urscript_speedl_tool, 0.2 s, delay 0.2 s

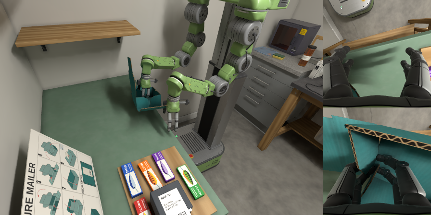R -101 709 969, -15 99 -7, 44 0 -90, 0, tips 18 -8 147, 18 4 143, -18 5 145, -18 -10 147. L 74 667 705, -5 100 2, 16 3 -99, 126, tips 18 73 145, 18 -70 146, -18 -69 146, -18 70 146. Base. Camera 1550, 3 64 77, 100 -4 0

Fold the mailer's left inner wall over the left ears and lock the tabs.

speedl(in_tool([0.000, 0.000, 0.000, 0.00, 0.00, 0.00]), a=5) # right
rq_move(254) # right
set_thumb([0.000, 0.000, 0.000]) # right
set_index([0.000, 0.000, 0.000]) # right
set_middle([0.000, 0.000, 0.000]) # right
set_ring([0.000, 0.000, 0.000]) # right
speedl(in_tool([-0.044, -0.023, -0.012, -0.01, 0.06, -0.19]), a=5) # left
rq_move(12) # left
set_thumb([0.000, -0.046, 0.012]) # left
set_index([0.000, 0.022, 0.002]) # left
set_middle([0.000, 0.024, 0.001]) # left
set_ring([0.000, -0.025, 0.002]) # left
set_base([0.000, 0.000, 0.00])
